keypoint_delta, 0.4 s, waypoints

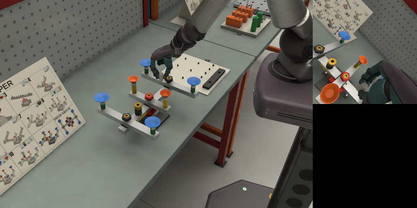R 15 709 988, 0 100 1, -93 0 37, 10, tips 15 33 124, 24 58 126, 6 57 125, -10 43 56, -22 42 51. Base. Camera 909, 0 65 76, 100 0 0

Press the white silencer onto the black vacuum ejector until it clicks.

R419516420493499506509499494t502512496i498493497m500494497r500500500l500500500 B500500500
